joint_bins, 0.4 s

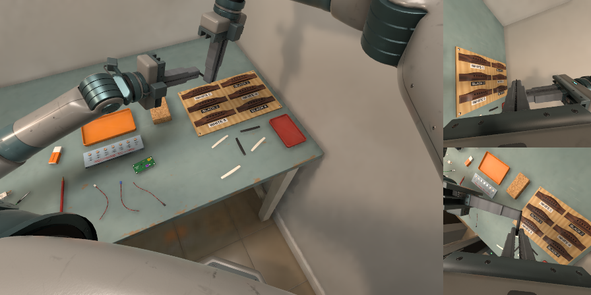R joints 97 -11 -104 51 123 -80 168, 614 208 196, -24 20 -95, 90 -31 -29, 10. L joints 12 57 -22 130 34 -37 114, 617 258 195, 83 -47 -31, 24 -20 95, 2. Torso joints 721. Camera 123 24 633, 52 16 -84, 29 -96 0

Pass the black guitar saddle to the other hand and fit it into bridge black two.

130 129 129 127 129 125 127 60 128 128 128 128 128 128 128 0 128
